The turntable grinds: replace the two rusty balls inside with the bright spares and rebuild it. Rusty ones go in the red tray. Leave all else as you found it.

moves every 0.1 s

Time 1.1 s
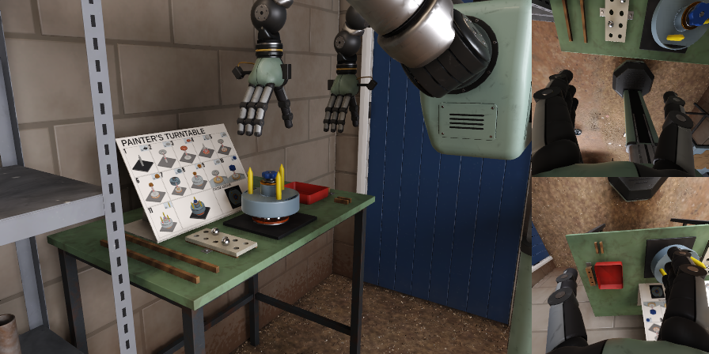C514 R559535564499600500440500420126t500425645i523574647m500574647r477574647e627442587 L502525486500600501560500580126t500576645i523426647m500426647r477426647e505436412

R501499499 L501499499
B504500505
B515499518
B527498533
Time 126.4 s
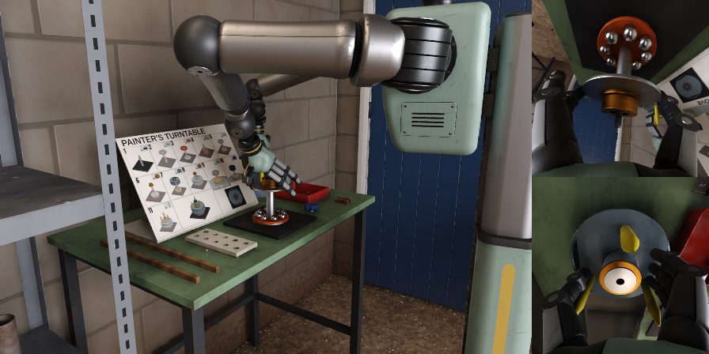C514 R490586628500600499590500456085t500446645i523549647m500548647r477545647e556486600 L502576542531582548412506547098t500559645i523418644m500443647r477418644e474485437

Rt500505500i500496500m500495500r500495500
Rt500505500i500496500m500495500r500495500
Rt500505500i500496500m500495500r500495500
Rt500505500i500496500m500495500r500495500
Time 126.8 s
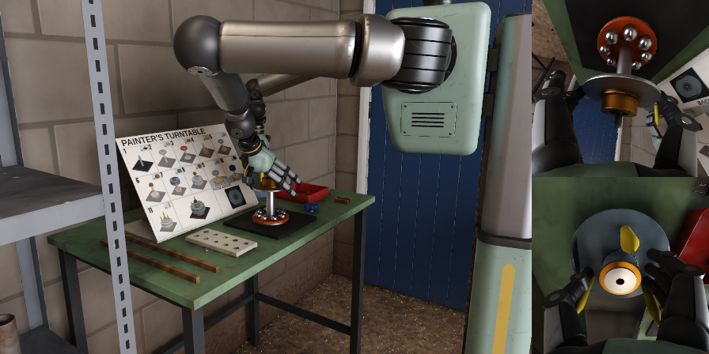C514 R490586628500600499590500456075t500450645i523545647m500543647r477540647e556486600 L502576542531582548412506547098t500559645i523418644m500443647r477418644e474485437

Rt500505500i500495500m500495500r500495500
Rt500504500i500495500m500495500r500495500
Rt500504500i500495500m500495500r500495500
Rt500505500i500495500m500495500r500495500 L501502500
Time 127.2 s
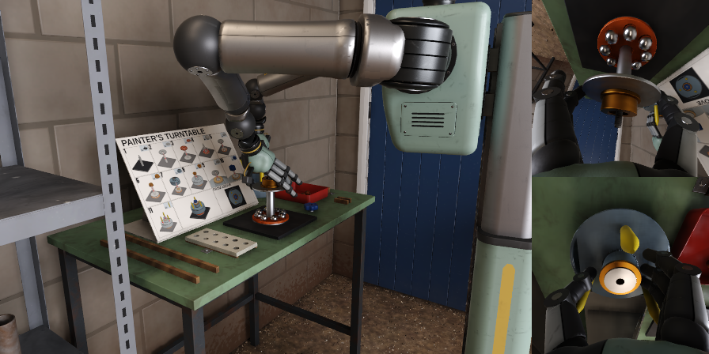C514 R490586628500600499590500456064t500455645i523539647m500537647r477534647e556486600 L502576542531582548412506547098t500559645i523418644m500443647r477418644e474485437

Rt500505500i500495500m500495500r500495500 L501510500
Rt500505500i500495500m500495500r500495500 L502517499
Rt500505500i500495500m500495500r500495500 L502521499
Rt500505500i500495500m500500499r500495500 L502522500
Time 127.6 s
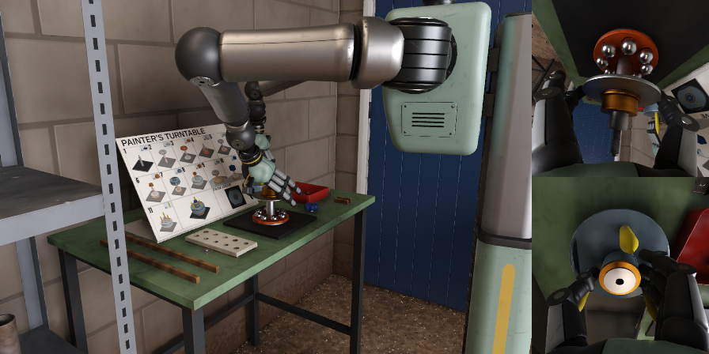C514 R490586628500600499590500456055t500461645i523534647m500533647r477529647e556486600 L502584542531582548412506547098t500559645i523418644m500443647r477418644e474490439

Rt500505500i500494500m500501500r500499500 L502521500
R501498499t500501500i500494500 L502518499
Ri500494500 L502513500
Rt500499500i500494500 L502509500e501505505
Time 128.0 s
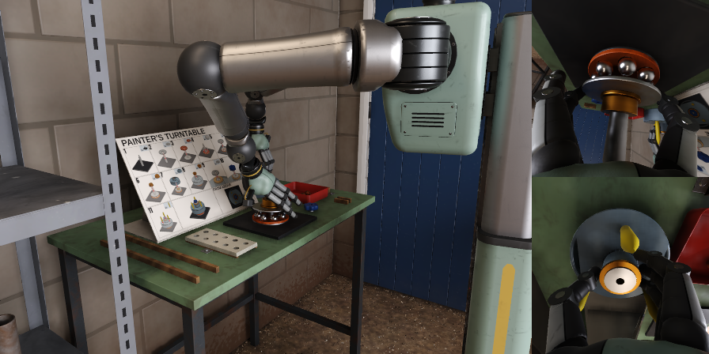C514 R490586628500600499590500456055t500462645i523527647m500535647r477530647e556486600 L501592542531582548412506547098t500559645i523418644m500443647r477418644e475495440

Ri500494500r500499500 L502506500e501503504
Ri500494500 L502504500e501503503
Ri500494500 L502502500e501502502
Ri500494500
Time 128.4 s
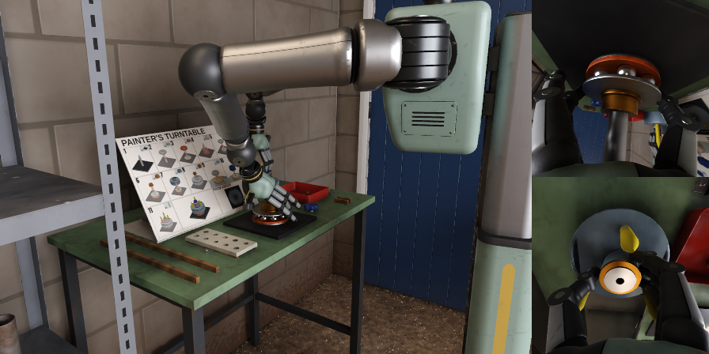C514 R490586628500600499590500456056t500462645i523521647m500535647r477530647e556486600 L501594542531582548412506547098t500559645i523418644m500443647r477418644e475496441

Rt500506499i500497499m500497499r500496499
Rt500521495i500490496m500489498r500489497
Rt500534489i500483493m500482496r500482495
Rt500537486i500481492m500480495r500480494
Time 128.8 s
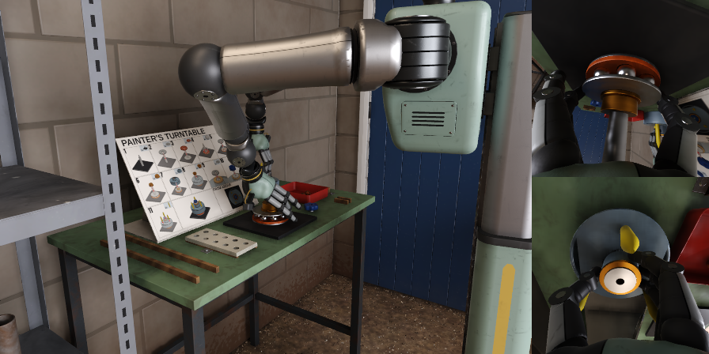C514 R490586628500600499590500456050t500465644i523519646m500533646r477528646e556486600 L501594542531582548412506547098t500559645i523418644m500443647r477418644e475496441

Rt500537486i500480492m500479495r500478494
hold
hold
Rm500479495
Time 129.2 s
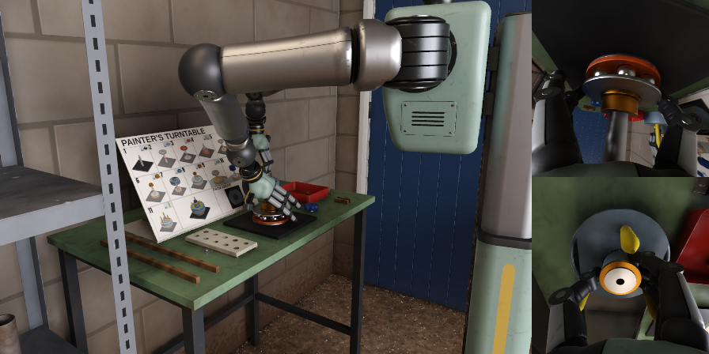C514 R490586628500600499590500456050t500465644i523519646m500533646r477528647e556486600 L501594542531582548412506547098t500559645i523418644m500443647r477418644e475496441

hold
R502497498
R502496498
R501494498
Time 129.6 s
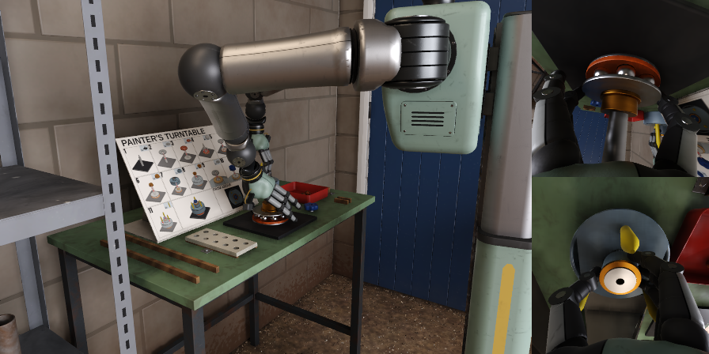C514 R490586628500600499590500456050t500465644i523519646m500533646r477528647e556486600 L501594542531582548412506547098t500559645i523418644m500443647r477418644e475496441

R501492498
R502488498
R502484498 L502498499
R501482499
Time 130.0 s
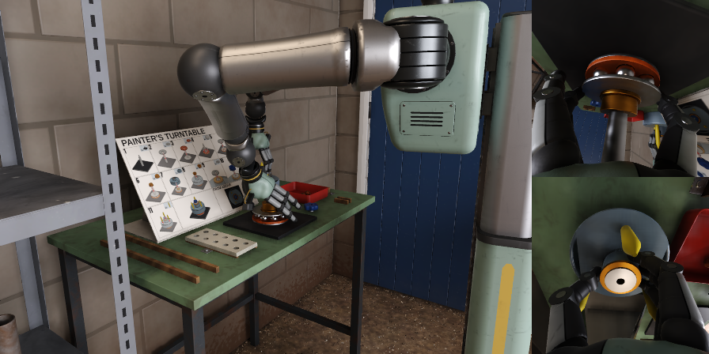C514 R490585628500600499590499456050t500465644i523518646m500533647r477528647e556485600 L501594542531582548412506547098t500559645i523418644m500443647r477418644e475496441

hold
R501483497
hold
hold
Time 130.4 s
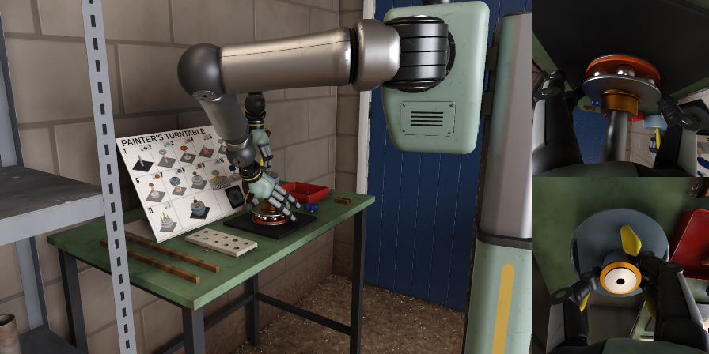C514 R490581628500600499590500456050t500465644i523518646m500533647r477528647e557483601 L501594542531582548412506547098t500559645i523418644m500443647r477418644e475496441

hold
hold
hold
hold
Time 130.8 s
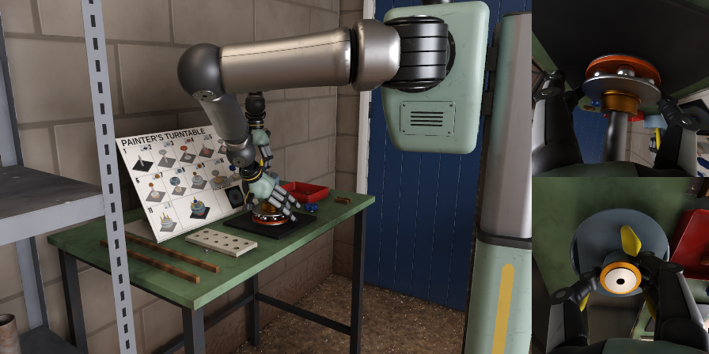C514 R490581628500600499590500456050t500465644i523518646m500533647r477528647e557483601 L501594542531582548412506547098t500559645i523418644m500443647r477418644e475496441

hold
hold
hold
hold
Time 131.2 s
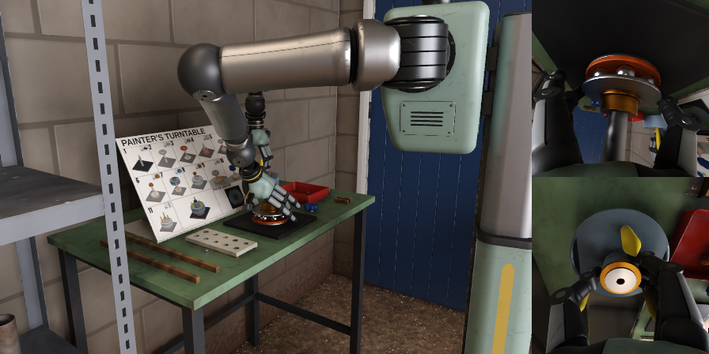C514 R490581628500600499590500456050t500465644i523518646m500533647r477528647e557483601 L501594542531582548412506547098t500559645i523418644m500443647r477418644e475496441

hold
hold
hold
hold
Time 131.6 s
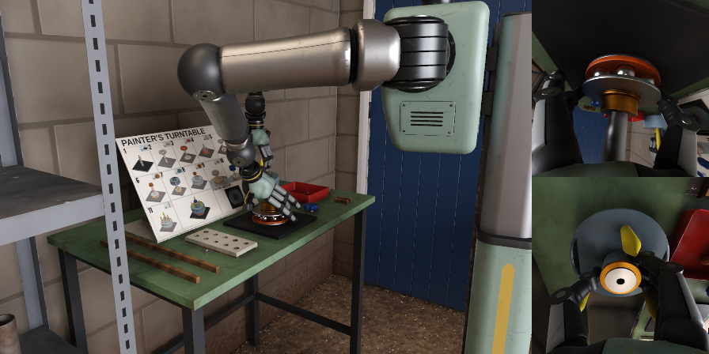C514 R490581628500600499590500456050t500465644i523518646m500533647r477528647e557483601 L501594542531582548412506547098t500559645i523418644m500443647r477418644e475496441

hold
hold
hold
hold
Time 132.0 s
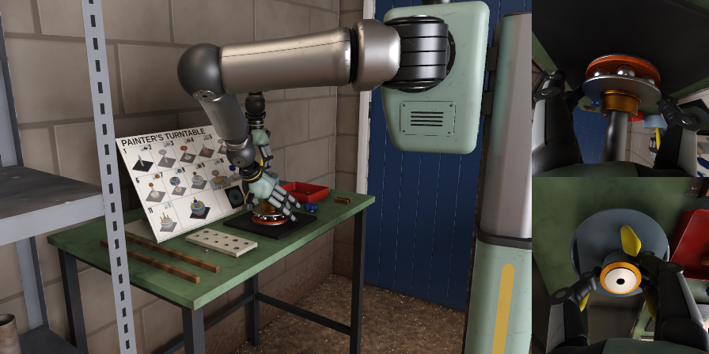C514 R490581628500600499590500456050t500465644i523518646m500533647r477528647e557483601 L501594542531582548412506547098t500559645i523418644m500443647r477418644e475496441

hold
hold
hold
hold
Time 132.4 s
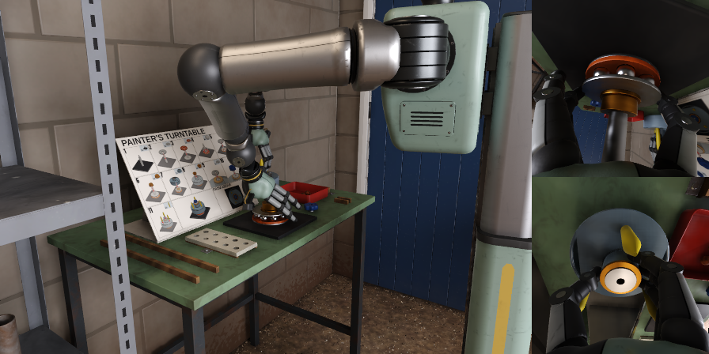C514 R490581628500600499590500456050t500465644i523518646m500533647r477528647e557483601 L501594542531582548412506547098t500559645i523418644m500443647r477418644e475496441

hold
hold
hold
hold
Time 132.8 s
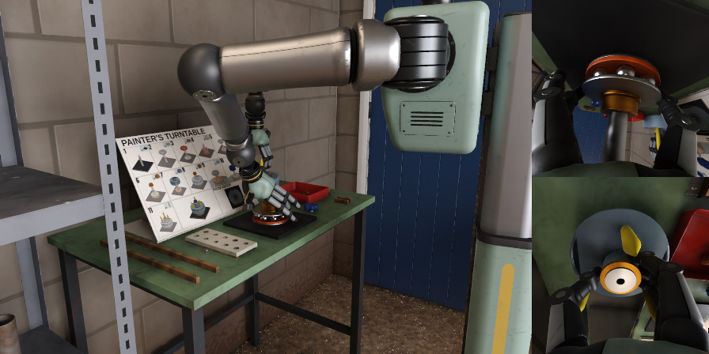C514 R490581628500600499590500456050t500465644i523518646m500533647r477528647e557483601 L501594542531582548412506547098t500559645i523418644m500443647r477418644e475496441

hold
hold
hold
hold
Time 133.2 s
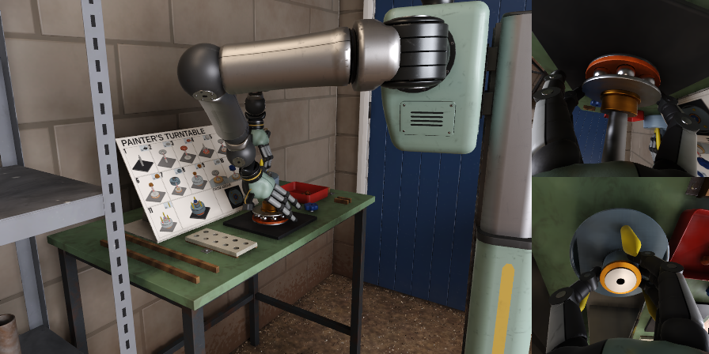C514 R490581628500600499590500456050t500465644i523518646m500533647r477528647e557483601 L501594542531582548412506547098t500559645i523418644m500443647r477418644e475496441

hold
hold
hold
hold
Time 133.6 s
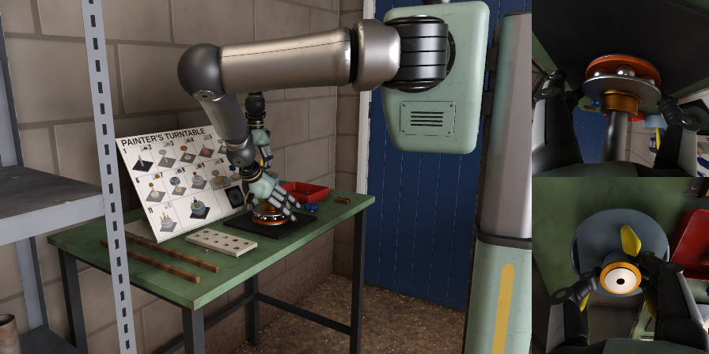C514 R490581628500600499590500456050t500465644i523518646m500533647r477528647e557483601 L501594542531582548412506547098t500559645i523418644m500443647r477418644e475496441

hold
hold
hold
hold
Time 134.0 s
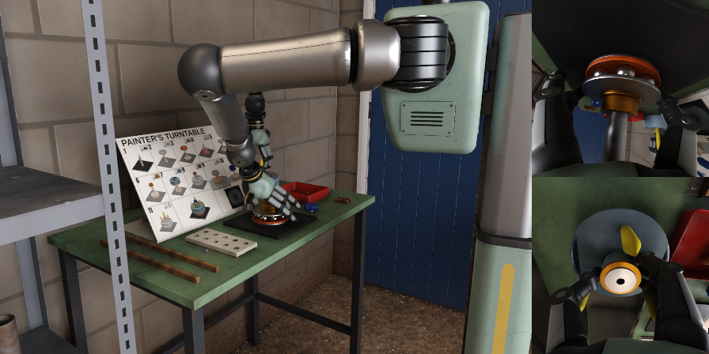C514 R490581628500600499590500456050t500465644i523518646m500533647r477528647e557483601 L501594542531582548412506547098t500559645i523418644m500443647r477418644e475496441

hold
hold
hold
hold
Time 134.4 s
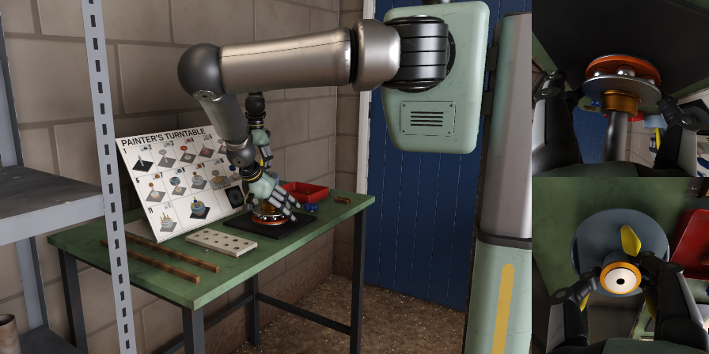C514 R490581628500600499590500456050t500465644i523518646m500533647r477528647e557483601 L501594542531582548412506547098t500559645i523418644m500443647r477418644e475496441

hold
hold
hold
hold
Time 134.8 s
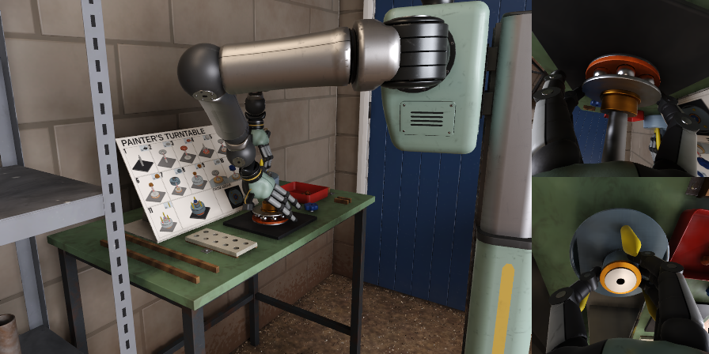C514 R490581628500600499590500456050t500465644i523518646m500533647r477528647e557483601 L501594542531582548412506547098t500559645i523418644m500443647r477418644e475496441

hold
hold
hold
R504480496 Lt500481501m500530499
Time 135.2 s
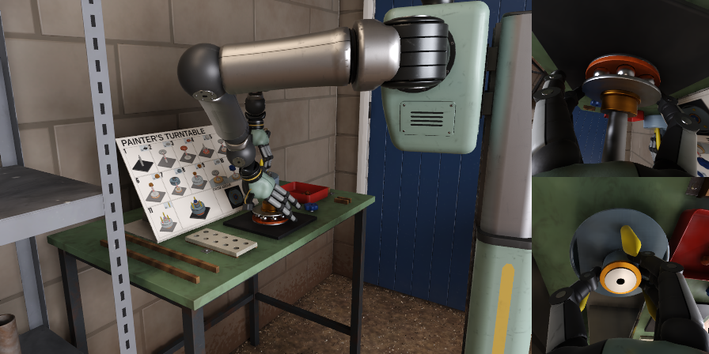C514 R490581628500600499590500456050t500465644i523518646m500533647r477528647e557483601 L501594542531582548412506547098t500559645i523418644m500443647r477418644e475496441

R507468494 L502499499t500493501m500511501
R515460487 Lt500501500m500500501
R525461478 Lm500500501
R532461469499500500500 Lt500501500
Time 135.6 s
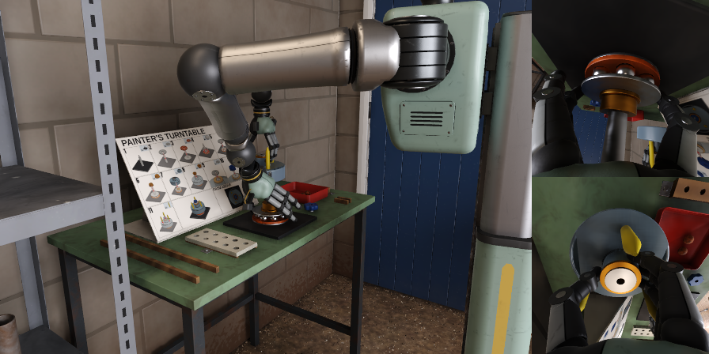C514 R497568622500600500590500456050t500465644i523518646m500533647r477528647e566475606 L501594542531582548412506547102t500560645i523418644m500440647r477418644e475496441

R532462463 L502497497t500501500m500501500
R527464457499499500500e525482507 L498490492t500503501m500498500
R520466452e516483502 L494482487t500508501i500494497m500492500r500494497
R515467448e507479496 L491477482500499500500t500512500i500488493m500488499r500488493
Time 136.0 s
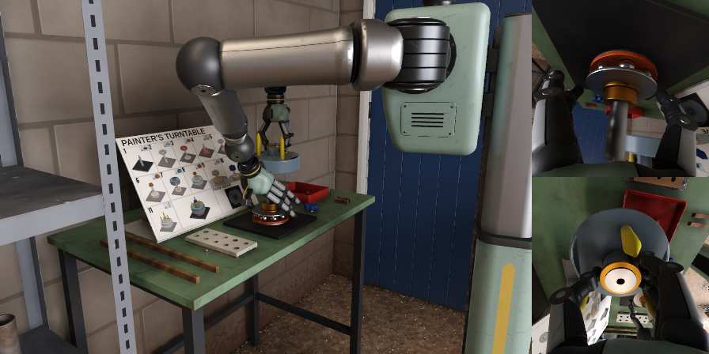C514 R508557604499600499590500457050t500465644i523518646m500533647r477528648e580467611 L500589539531582548412506547114t500566646i523414642m500435647r477414642e474494438

R512469447498500500500e503476493 L489474479500497500500t500509499i500486490m500492499r500486490
R511471446e499478491 L488475474498493501500t500504499
R509472446e495476487 L486476469497489501500t500499499i500493495r500493495
R506473445499499500500e490477485 L484479462496483501500t500499500
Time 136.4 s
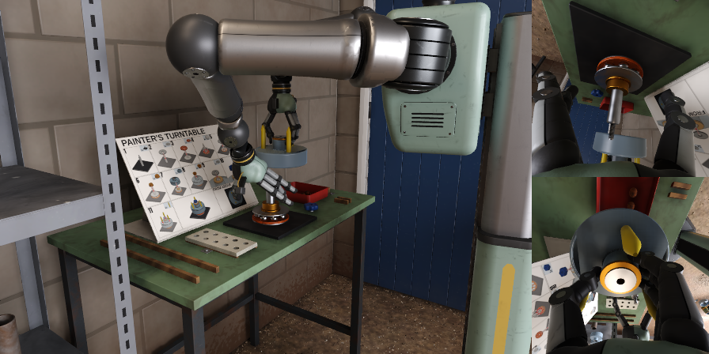C514 R512547581499600498590500457050t500465644i523518646m500533647r477528647e581457608 L494579528524584549406506535124t500572645i523406636m500430646r477406636e474487425

R504474444499499500500e486481484 L481480456496479501500
R500476444e482485483 L481481454497477502500i500496497r500496497
R495480445498499500500e476488480 L482482454498476502500i500496497r500496497
R486485447e469491475 L482481455499477501500i500496497r500496497
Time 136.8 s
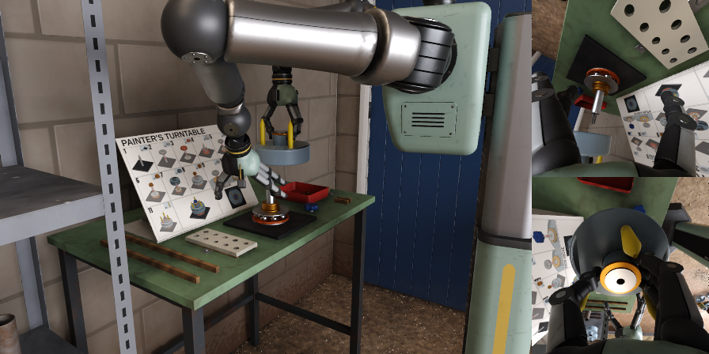C514 R511541557500600497591499458050t500466644i523518646m500533647r477528648e573451601 L484571508504586551400505499124t500572645i523402633m500430646r477402633e477481404

R480491451e464495472 L481481456500477501500i500496496r500496496
R480501462e468501476 L482483458501478501500
R485510473499500501500e475506483 L484484462501480501500i500497497r500497497
R494518488e484511492 L489488471501485501500
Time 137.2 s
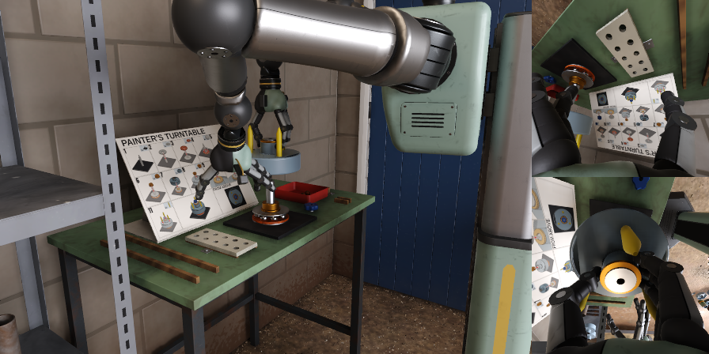C514 R503544543500600496591498459050t500466644i523518646m500533647r477528648e560451591 L476565492489585551404505471124t500572645i523398630m500430646r477398630e486480384

R500523498e489515499 L494491482501490501500
R503526503e492516502 L499495492500495500500
R503525503e493515502 L501497498500498500500
R501520501e492519502
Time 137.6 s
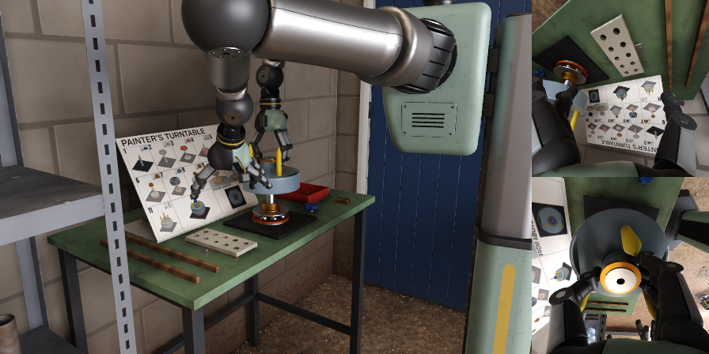C514 R503559542500600496591498458050t500466644i523518646m500533647r477528648e555458591 L474562487483584551408505462124t500572645i523398629m500430646r477398629e489481378

R501515500e493518502
R502504499e497508501 L502499500
R503496500e499500498
Re501497499
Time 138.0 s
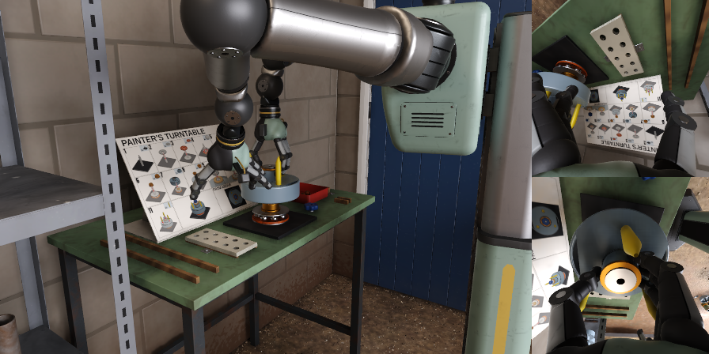C514 R503564542500600496591498458050t500466644i523518646m500533647r477528648e553463592 L474563487483584551408505462124t500572645i523398629m500430646r477398629e489481378

hold
hold
hold
hold
hold
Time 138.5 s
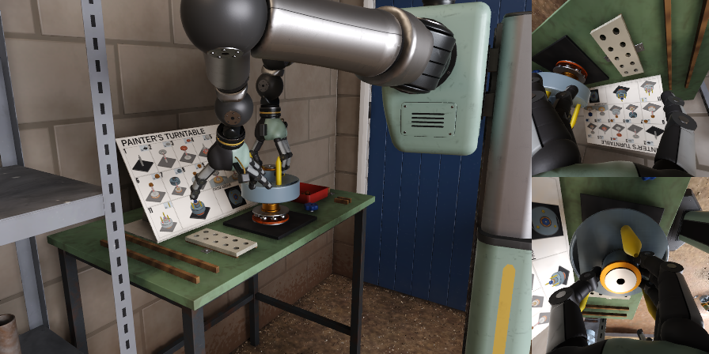C514 R503563542500600496591498458050t500466644i523518646m500533647r477528648e554463592 L474562487483584551408505462124t500572645i523398629m500430646r477398629e489481378

hold
R502492501
L502498500
hold
R502493500
